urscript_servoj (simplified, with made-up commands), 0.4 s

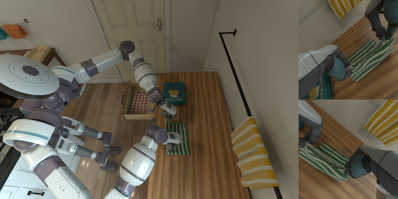R joints 99 39 -75 104 54 -80 56, 761 -83 935, -14 -1 -99, 98 12 -14, 0, tips 22 47 154, 31 65 156, 6 66 156. L joints 116 44 -99 108 60 -66 64, 745 115 923, -13 2 -99, -98 12 14, 0, tips 22 -49 152, 29 -70 154, 6 -69 153. Torso joints 441. Base. Camera 758 -407 1886, -14 57 -81, 99 8 -12
right: servoj([1.7256, 0.6877, -1.3100, 1.8208, 0.9372, -1.3940, 0.9833])
right: rq_move(255)
right: set_thumb([0.022, 0.047, 0.154])
right: set_index([0.031, 0.065, 0.156])
right: set_middle([0.006, 0.066, 0.156])
left: servoj([2.0243, 0.7733, -1.7289, 1.8791, 1.0435, -1.1601, 1.1219])
left: rq_move(255)
left: set_thumb([0.022, -0.049, 0.152])
left: set_index([0.029, -0.070, 0.154])
left: set_middle([0.006, -0.069, 0.153])
set_torso([0.441])
set_base([0.000, 0.000, 0.0000])

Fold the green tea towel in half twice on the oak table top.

right: servoj([1.7586, 0.5900, -1.3263, 1.5735, 1.0588, -1.3907, 0.8396])
right: set_thumb([0.023, 0.071, 0.146])
right: set_index([0.029, 0.049, 0.149])
right: set_middle([0.006, 0.058, 0.151])
left: servoj([2.0131, 0.6758, -1.7187, 1.6498, 1.2253, -1.1731, 0.9413])
left: set_thumb([0.023, -0.063, 0.147])
left: set_index([0.029, -0.059, 0.150])
left: set_middle([0.007, -0.065, 0.151])
set_torso([0.439])
set_base([0.000, 0.000, -0.0002])
